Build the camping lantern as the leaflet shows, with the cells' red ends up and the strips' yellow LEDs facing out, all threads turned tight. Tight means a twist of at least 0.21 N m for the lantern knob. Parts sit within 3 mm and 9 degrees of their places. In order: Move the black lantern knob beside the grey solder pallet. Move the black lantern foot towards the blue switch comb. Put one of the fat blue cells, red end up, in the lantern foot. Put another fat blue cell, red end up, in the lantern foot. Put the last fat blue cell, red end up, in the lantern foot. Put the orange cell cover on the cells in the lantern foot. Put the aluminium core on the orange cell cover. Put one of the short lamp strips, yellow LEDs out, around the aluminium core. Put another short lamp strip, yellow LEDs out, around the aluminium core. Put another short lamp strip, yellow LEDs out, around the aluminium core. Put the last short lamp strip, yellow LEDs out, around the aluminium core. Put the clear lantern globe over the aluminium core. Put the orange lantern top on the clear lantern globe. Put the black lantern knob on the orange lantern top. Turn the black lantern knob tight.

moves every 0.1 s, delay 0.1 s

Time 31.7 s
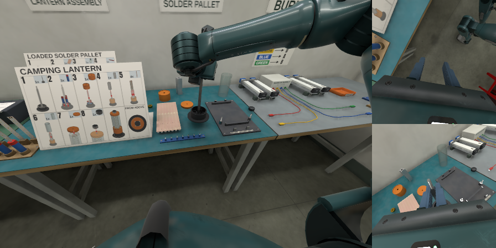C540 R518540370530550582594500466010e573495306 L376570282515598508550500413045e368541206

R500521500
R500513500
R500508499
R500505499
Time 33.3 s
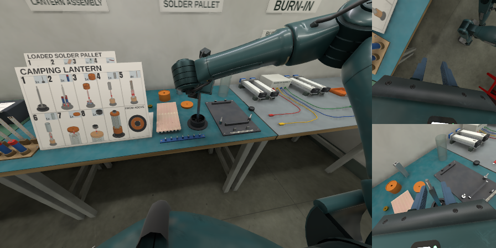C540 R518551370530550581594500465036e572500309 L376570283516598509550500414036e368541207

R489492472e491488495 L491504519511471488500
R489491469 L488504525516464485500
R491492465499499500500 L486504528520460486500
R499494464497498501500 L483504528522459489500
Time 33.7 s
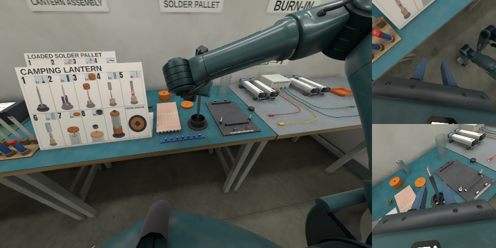C540 R514548359530550581594500465036e569496308 L373571290524592531579500439036e370545202

R521502471492494502500 L481503528524458493500e513522475
R543511481488490503500 L480502527524458497500e513522478
R551515486486488504500 L481500524522462500500
R547514487487489503500e571521472 L482500520520467502500
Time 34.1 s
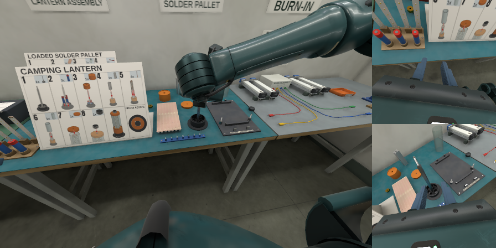C540 R519548347524557579596499471036e583496303 L366573301508576565599500488036e375552193

R546513486487490502500e566526466 L484501516517472504500
R551514485485489502500e566535457 L488500512514478504500
R556516484484488502500e563544449 L494498508510485504500
R557516483484487501500 L498499503
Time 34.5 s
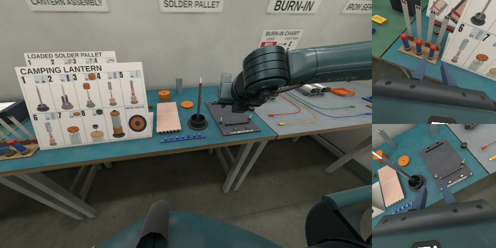C540 R543554340507574566599500490036e613508288 L358573309469554578593500536036e376555191

R556515483484487500500 L499500501
R557515483485487499500
R557515483485487498500
R558515482484488497500
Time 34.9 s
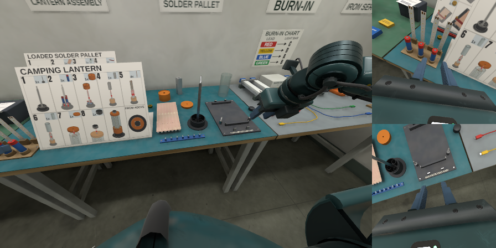C540 R563560334496586550600500506036e631529266 L358572310464550579591500542036e375555192

R558514482484488496500
R557513483485488496500
R549511486488489496500e500517487
R537509490491492496500
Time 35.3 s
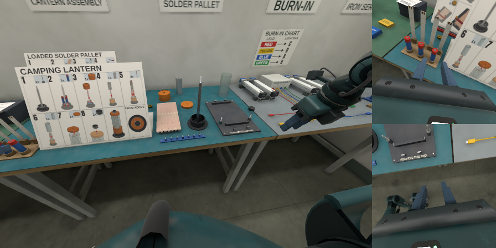C540 R591567326492596526596501527036e634542253 L358573310464550579591500542036e375555192

R522505494494496497500
R510502497
hold
R501500500500500499500
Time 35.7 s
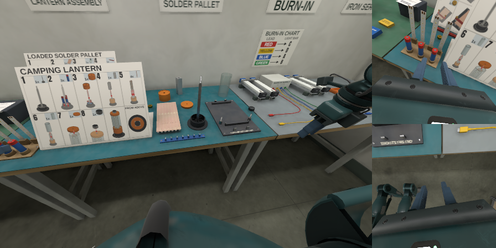C540 R601569322493598517594501534036e634546250 L358573310464550579591500542036e375555192

hold
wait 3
R500499501
R499499502
hold
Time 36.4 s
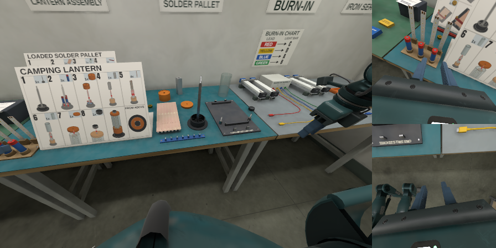C540 R601569323494598517594500534036e634546250 L358573310464550579591500542036e375555192

hold
hold
L495507508
L491514517e490483515
L488515523e486472521
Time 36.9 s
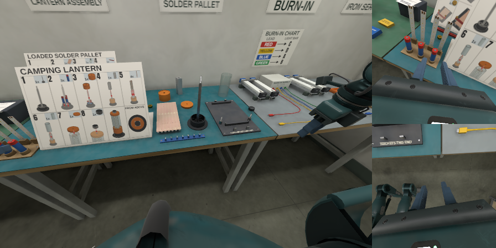C540 R601569323494598517594500534036e634545251 L357574311464550579591500542036e375555193

L488511523e487472525
L490507520e491481522
L493504515
L496502508
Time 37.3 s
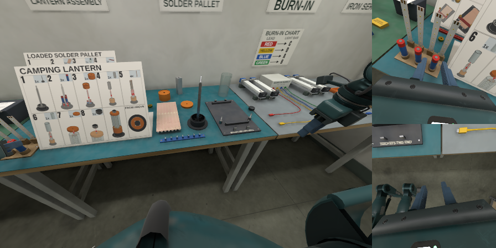C540 R601569323494598517594500534036e634545251 L353579321464550579591500542036e370544202

hold
L500500500
hold
L500500500500500500477
hold
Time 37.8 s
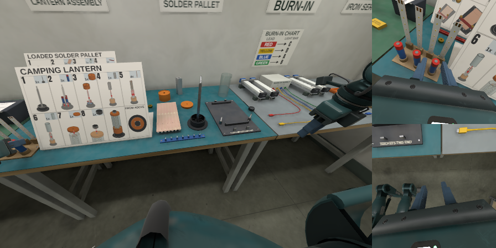C540 R601569323494598517594500534036e634545251 L352579323464550579591500542036e369543205

hold
hold
hold
hold
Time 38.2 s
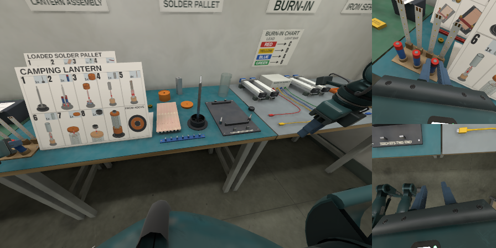C540 R601569323494598517594500534036e634545251 L352579323464550579591500542017e369543205

L500498500
L500489500
L500478500
L502469500
L508465502500501500500
